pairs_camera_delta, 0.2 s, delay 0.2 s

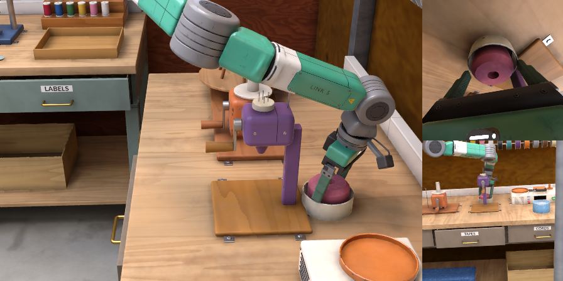R 256 94 1217, -22 77 60, -61 38 -70, 103. Base. Camera 718, 0 -88 -47

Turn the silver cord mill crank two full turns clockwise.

position x=+1 y=-39 z=-42 rotation rx=-0.3 ry=-0.3 rz=-1.4 grip=-16 | base forward=+0 left=+0 turn_left=+0.0
